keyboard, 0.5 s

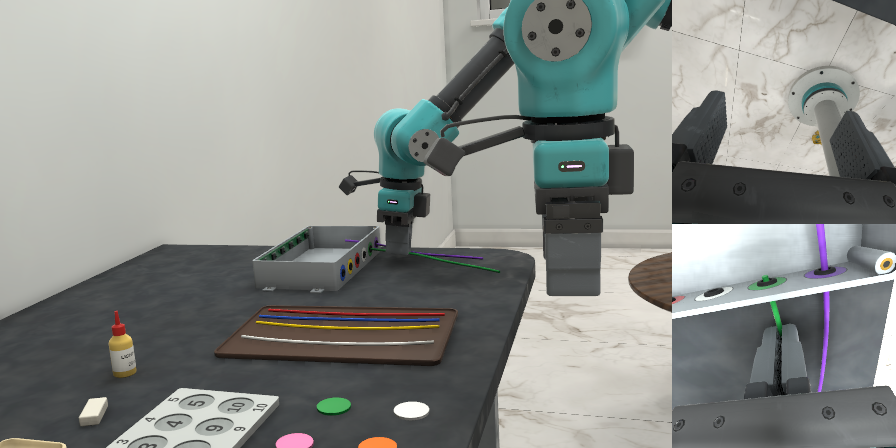R 81 324 1269, -10 99 4, 34 0 94, 3. L 179 180 613, 0 100 0, 23 0 97, 94. Camera 350, -2 21 98, 100 8 0

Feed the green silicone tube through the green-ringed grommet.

R> a23 r3 w8 x3
